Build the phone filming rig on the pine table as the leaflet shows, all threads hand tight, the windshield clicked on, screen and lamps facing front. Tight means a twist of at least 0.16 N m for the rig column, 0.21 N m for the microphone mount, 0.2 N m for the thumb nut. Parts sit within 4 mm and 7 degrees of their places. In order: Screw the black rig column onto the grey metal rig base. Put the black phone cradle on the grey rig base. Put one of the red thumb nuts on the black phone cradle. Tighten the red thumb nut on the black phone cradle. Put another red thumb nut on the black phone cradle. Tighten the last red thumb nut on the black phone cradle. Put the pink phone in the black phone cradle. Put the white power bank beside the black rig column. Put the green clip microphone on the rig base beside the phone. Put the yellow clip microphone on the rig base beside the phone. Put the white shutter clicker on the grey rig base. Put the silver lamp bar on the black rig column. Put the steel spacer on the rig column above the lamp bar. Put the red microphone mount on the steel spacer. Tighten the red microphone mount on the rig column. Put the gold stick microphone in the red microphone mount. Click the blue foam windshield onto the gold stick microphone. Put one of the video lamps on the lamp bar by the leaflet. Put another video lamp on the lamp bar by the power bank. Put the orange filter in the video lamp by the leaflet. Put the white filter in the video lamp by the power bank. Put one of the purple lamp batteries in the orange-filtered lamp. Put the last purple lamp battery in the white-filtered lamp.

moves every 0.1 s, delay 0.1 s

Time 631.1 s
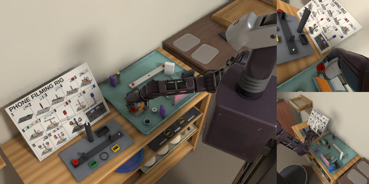C549 R489771452500600500406500534011t512523604i513556605m506537553r492535547l482535543e577715445

R465515453500485500500
R470517458500486500500
R480519472500490500500
R491520487
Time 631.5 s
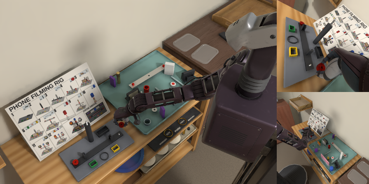C549 R476777434501600500401501514011t512523604i513556605m506537553r492535547l482535543e563717437

R498514496500499501500
hold
hold
R500499499500500500500
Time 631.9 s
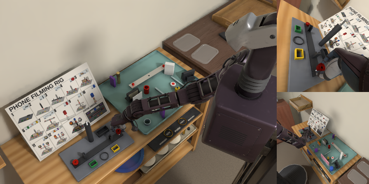C549 R473783430500600500400500510011t512523604i513556605m506537553r492535547l482535543e559717434

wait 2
R500500499
R501501499499500500500
R501502499
R501504500
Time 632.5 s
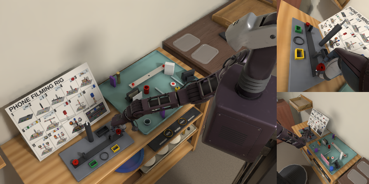C549 R474783430500600499400500510011t512523604i513556605m506537553r492535547l482535543e559717434

R500505499
R500506499
R500505499
R500505499
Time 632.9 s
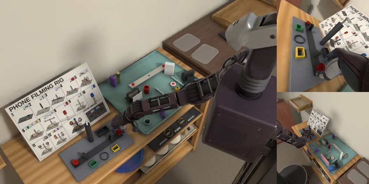C549 R474785431500600499400500510011t512523604i513556605m506537553r492535547l482535543e559717434

R500504498
hold
R500501499
R500500499
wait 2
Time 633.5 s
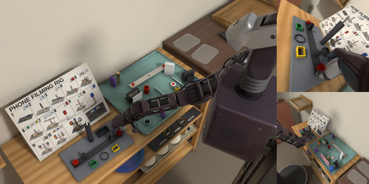C549 R474786430500600499400500510011t512522604i513556605m506537553r492535547l482535543e558717433

hold
R500500499
hold
Rt501509498i501492498m500500501r500500501
Rt500497500i500503500m500500502l500500501
Rt499495500i501505500r500499502l500499502
Rt494497500i505503500m500500502r500499502
Rt489501500i511499500m500500502
Rt486506500i513494500r500500502l501500501
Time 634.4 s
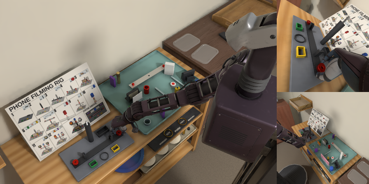C549 R474786430500600499400500510017t509518605i516560605m506537556r492534550l481534545e558717433

Rt490508500i510493500m500500502l501500501
Rt498509500i503492499l500500501
Rt506512500i496489498r500500501l500500501
Rt510513498i492487496
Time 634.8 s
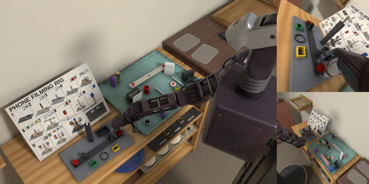C549 R474786431500600499400500510005t498526605i527551605m506537558r492534551l482534546e558717433

Rt512509499i494490497m500500501
Ri494491497l500500501
Rt512509499
Rt512510498i494491496
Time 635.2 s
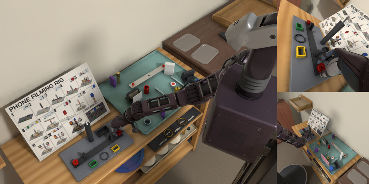C549 R474786430500600499400500510005t501526605i524550605m506537559r492534552l482534547e559717433

Rt512511497i493491496r500500501
Rt512512496
Rt512513496i494489496
Ri496488496
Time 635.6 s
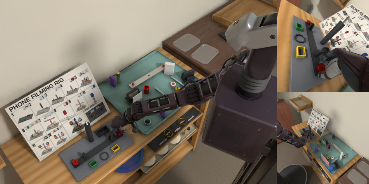C549 R474786430500600499400500510011t507522605i518554606m506537559r492534553l482534547e558717433

Rt509515496
Rt504501499i497501499
Rt502498499i498504499
Rt501496499i498505499
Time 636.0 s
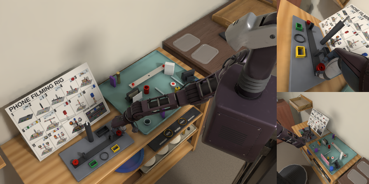C549 R474786431500600499400500510013t513521605i513556605m506537559r492534553l482534547e558717433

Rt497497500i502503500
Rt491500500i509500500
Rt486505500i514495500
Rt486508500i513493500
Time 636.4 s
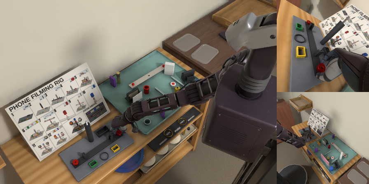C549 R474786430500600499400500510017t508518605i518559605m506537559r492534553l482534547e558717433

Rt493509500i507492500
Rt502511500i498490499
Rt509513499i493487497
Rt511513498i493488496
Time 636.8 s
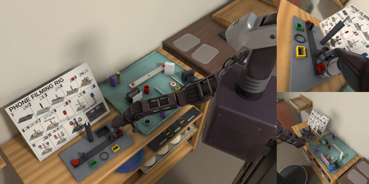C549 R474786431500600499400500510004t498527605i526550605m506537559r492534553l482534547e559717433

Rt512508499i494491497
Rt512508499
Rt512508498i493491496
Rt512510498i493491496
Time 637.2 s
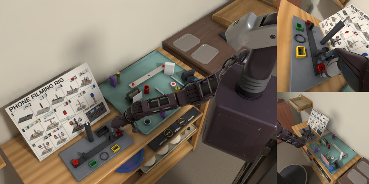C549 R474786430500600499400500510006t501526605i524550605m506537559r492534553l482534547e559717433

Rt512511497
Rt512513496i494490496
Rt511514496
Rt510515496i496488496
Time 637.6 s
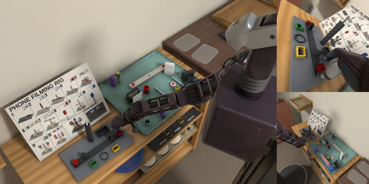C549 R474786430500600499400500510011t508522605i517555606m506537559r492534553l482534547e558717433

hold
Rt502499499i498502500
Rt501496499i499505500
Rt499496499i501504499
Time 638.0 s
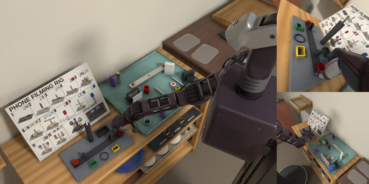C549 R474786431500600499400500510014t514521605i512557606m506537559r492534553l482534547e558717433

Rt493498500i506502500
Rt487503500i512498500
Rt485507500i514494500
Rt490509500i510492500
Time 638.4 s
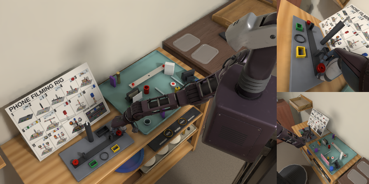C549 R474786430500600499400500510016t504519605i521559606m506537559r492534553l482534547e558717433

Rt499510500i502491499
Rt507512499i495488497
Rt510513498i492487496
Rt512509499i494491497
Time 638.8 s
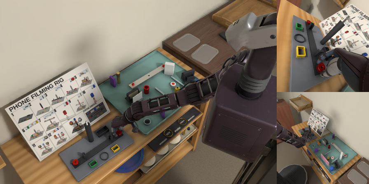C549 R474786431500600499400500510003t499527605i526549605m506537559r492534553l482534547e559717433

Ri494491497
Rt512509499
Rt512510498i494491496
Rt512511497i493491496
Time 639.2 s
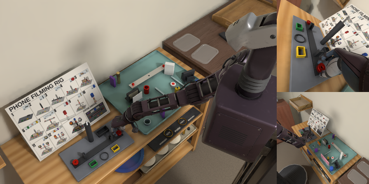C549 R474786430500600499400500510006t502525605i524550605m506537559r492534553l482534547e559717433

Rt513512496
Ri494489496
Rt510515496
Ri497487496
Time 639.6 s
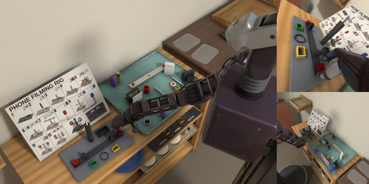C549 R474786430500600499400500510012t510522605i516555606m506537559r492534553l482534547e558717433

Rt503500499i497501499
Rt502497499i498504499
Rt500496499i499505499
Rt496498500i504503500
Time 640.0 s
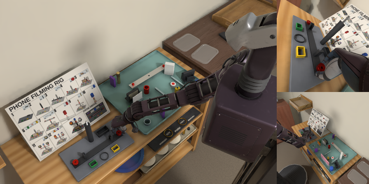C549 R474786431500600499400500510015t513520605i512558605m506537559r492534553l482534547e558717433

R500500499t489501500i510499500
Rt485505500i514495500
Rt487508500i512493500
Rt495509500i505492500
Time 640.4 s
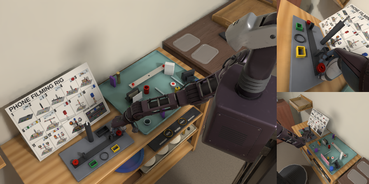C549 R474787431500600499400500510014t501521605i524557605m506537559r492534553l482534547e558717433

Rt504512500i497489499
Rt510513499i493487497
Rt513509499
Ri494491497
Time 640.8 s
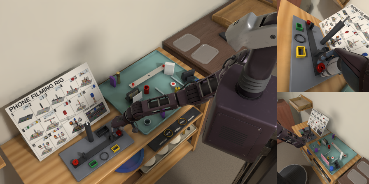C549 R474786431500600499400500510003t499528605i525550605m506537559r492534553l482534547e558717433

Ri494491496
Rt511510498i493491496
Rt512511497
Rt513512497i494490496
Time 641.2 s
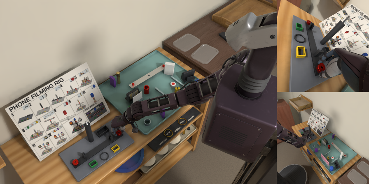C549 R474786430500600499400500510008t503524605i522552606m506537559r492534553l482534547e558717433

Rt512513496i494489496
Rt511514496
Rt509515495
Rt504501499i498500499
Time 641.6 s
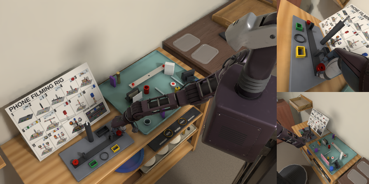C549 R473787431500600499400500510012t511522605i514555606m506537559r492534553l482534547e558717433

Rt502498499i498503499
Rt501496500i498505500
Rt499497500i501503500
Rt492500500i507501500
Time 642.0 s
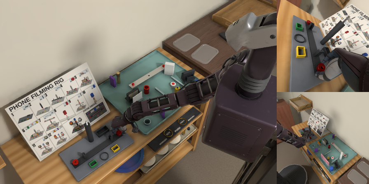C549 R474786430500600499400500510017t513519605i512559605m506537559r492534553l482534547e558717433

Rt486504500i513496500
Rt485507500i514493500
Rt491508500i508492500
Rt501510500i500491499
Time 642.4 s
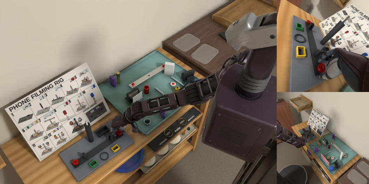C549 R474786430500600499400500510012t498522605i527555606m506537559r492534553l482534547e558717433

Rt509513499i494488497
Rt511513498i493487496
Rt512509499i494491497
hold
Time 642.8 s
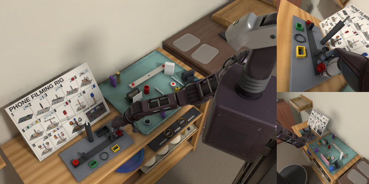C549 R474787431500600499400500510003t500528605i526549605m506537559r492534553l482534547e558717433

Rt512508498i493491496
Rt512510498i493491496
Rt512511497i493490496
Rt512512496i494490495
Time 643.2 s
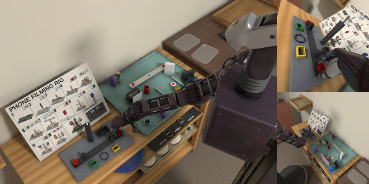C549 R474787430500600499400500510009t504524605i521553606m506537559r492534553l482534547e558717433

Rt511514496i495489496
Rt510515496
hold
Rt502500499i498501500
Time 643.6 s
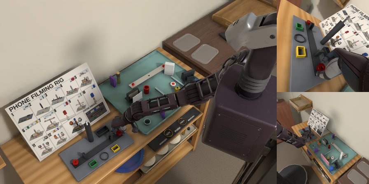C549 R474787431500600499400500510012t512522605i514556606m506537559r492534553l482534547e558717433

Rt501496499i498504500
Rt500496499
Rt494498500i504502500
Rt488502500i511499500
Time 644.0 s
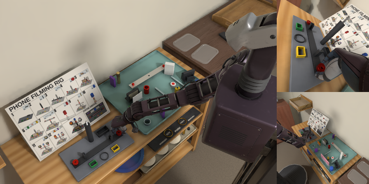C549 R474786430500600499400500510017t513518604i512559606m506537559r492534553l482534547e558717433

Rt485506500i515495500
Rt488508500i511493500
Rt497509500i504491499
Rt506512499i496489497
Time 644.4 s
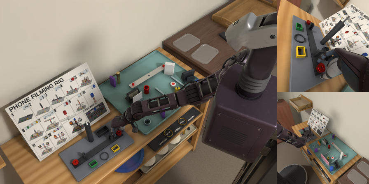C549 R474786431500600499400500510010t497523605i528554606m506537559r492534553l482534547e558717433

Rt510514499i492487496
Rt512509500i493490497
Rt511508499i494491497
Rt512509498
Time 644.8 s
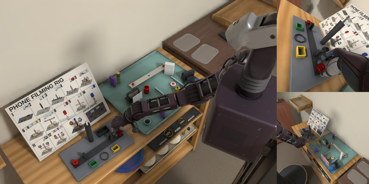C549 R474786431500600499400500510004t500527605i524550605m506537559r492534553l482534547e558717433

Rt512510498i494491496
Rt512510497i493490495
Rt512511496
Rt512513496i495489496
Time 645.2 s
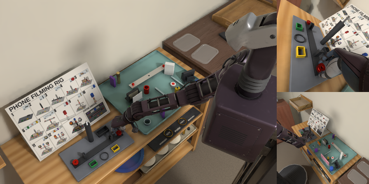C549 R474787430500600499400500510009t504524605i519553605m506537559r492534553l482534547e558717433

Rt511514496i496488496
Rt510515496
Rt504500500i497501500
Rt503497500i499503500
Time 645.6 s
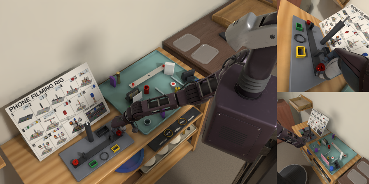C549 R474787431500600499400500510012t512522605i513556605m506537559r492534553l482534547e558717433

Rt501496500i499504500
Rt498498499i503503499
Rt491500499i509500499
Rt485504500i513496500
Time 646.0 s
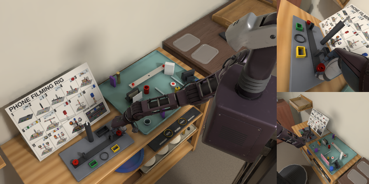C549 R474786430500600499400500510017t512518605i514560605m506537559r492534553l482534547e558717433

Rt486507500i513493500
Rt493509500i507492500
Rt503511500i499490499
Rt509513499i493487497
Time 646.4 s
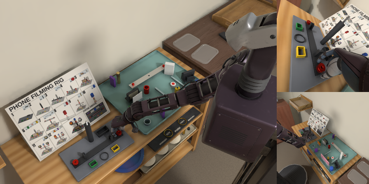C549 R474786431500600499400500510007t498525605i528552605m506537559r492534553l482534547e558717433

Rt510513498i492488496
Rt512508499i494491497
Ri494491497
Rt512508498i494491496
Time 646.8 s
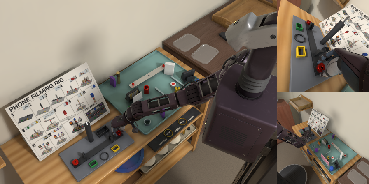C549 R474786431500600499400500510004t501527605i524550605m506537559r492534553l482534547e559717433

Rt512510498i494491496
Rt512511497i493490496
Rt512512496
Rt512513496i495489496
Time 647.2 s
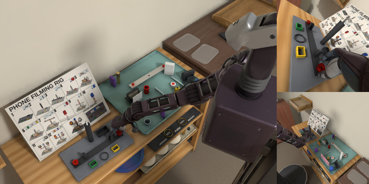C549 R474786430500600499400500510010t506523605i519554606m506537559r492534553l482534547e558717433

hold
Rt508515496
Rt503499499i498502499
Rt502496499i498505499
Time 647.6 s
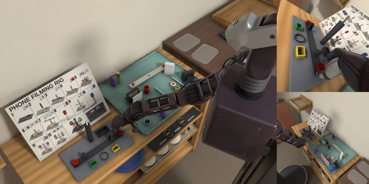C549 R474787431500600499400500510012t513522605i514556606m506537559r492534553l482534547e558717433

Rt500496500i500504500
Rt494498500i506502500
Rt487502500i512498500
Rt485507500i514494500
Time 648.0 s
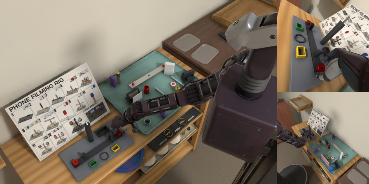C549 R474786430500600499400500510018t510518605i516560605m506537559r492534553l482534547e558717433

Rt489508500i509492500
R500500499t499510500i502491499
Rt507513499i495488497
Rt511514498i493487496
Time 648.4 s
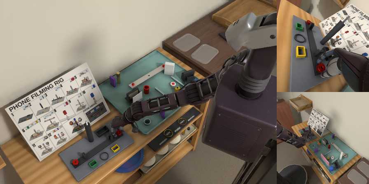C549 R474787431500600499400500510005t498526605i527550605m506537559r492534553l482534547e558717433

Rt512508499i494491497
Ri494491497
Rt512508499i493491497
Rt512510498i493491496
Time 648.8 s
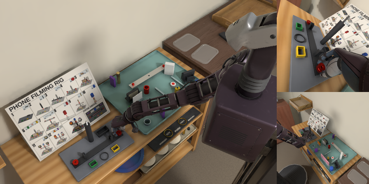C549 R474787431500600499400500510005t501526605i524550605m506537559r492534553l482534547e558717433

Rt512511497
Rt512512496i494490495
Rt512513496i495489496
Rt511514496i496488496
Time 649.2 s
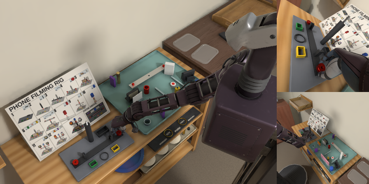C549 R474787430500600499400500510010t507523605i518554605m506537559r492534553l482534547e558717433

Rt509515496
Rt504500500i498501500
Rt502497499i498504500
Rt501496500i498504500
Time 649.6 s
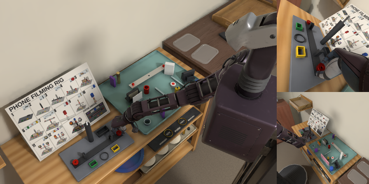C549 R474787431500600499400500510013t512521605i513557606m506537559r492534553l482534547e558717433

Rt496498500i503503500
Rt490501500i510499500
Rt485505500i514495500
Rt487507500i513493500
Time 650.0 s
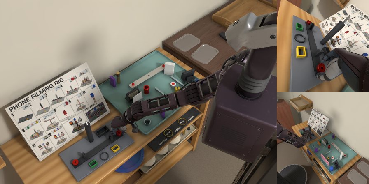C549 R474787430500600499400500510016t506519605i519559606m506537559r492534553l482534547e558717433

Rt495509499i506492499
Rt504512499i497490498
Rt510513498i492487496
Rt512509500
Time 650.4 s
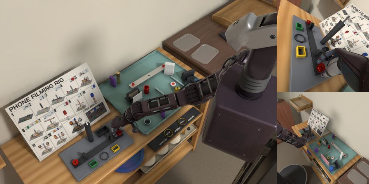C549 R474787431500600499400500510003t499528605i526550605m506537559r492534553l482534547e558717433

Ri495491497
Rt512508499i494491497
Rt512510498i494491496
Rt512511497i493491496
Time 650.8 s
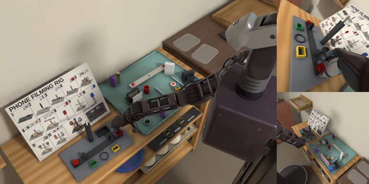C549 R474787430500600499400500510006t502525605i523551605m506537559r492534553l482534547e558717433

Rt512512496
Rt512513496i494489496
Rt511514496
hold
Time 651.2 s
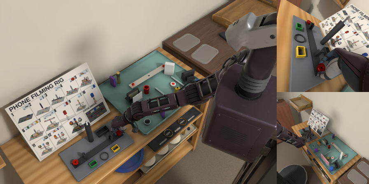C549 R473787431500600499400500510011t509522605i516555606m506537559r492534553l482534547e558717433

Rt503501499i497501499
Rt502498499i498503499
Rt501496500i498505500
Rt499497500i501503500
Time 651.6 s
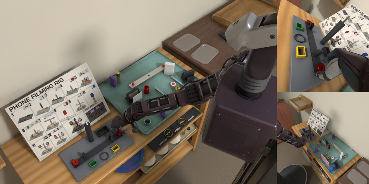C549 R474787430500600499400500510015t513520605i512558605m506537559r492534553l482534547e558717433

Rt492499500i507501500
Rt487504500i513496500
Rt485507500i514493500
Rt491509500i508492500
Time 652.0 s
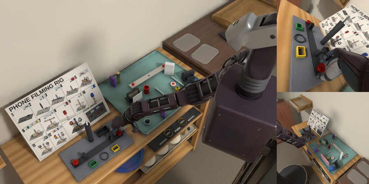C549 R474787430500600499400500510015t503520605i522558605m506537559r492534553l482534547e558717433

Rt500511500i500491499
Rt509513499i494488497
Rt511513498i493487496
Rt512509499i494491497
